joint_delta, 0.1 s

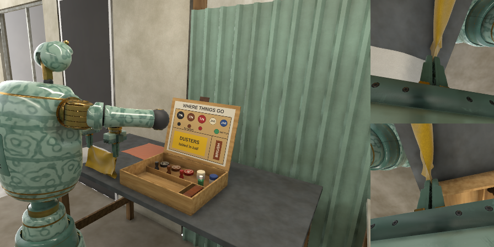R joints 91 36 -96 133 112 -104 40, 323 -112 134, -1 0 -100, 100 2 -1, 3. L joints 94 37 -101 134 111 -100 39, 323 123 130, -1 0 -100, -100 -2 1, 3. Torso joints 321. Base. Camera -423 -1101 599, 78 58 -23, 60 -80 4

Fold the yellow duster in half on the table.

R472500515454502495455498 L479506507457497509448498 B500500500
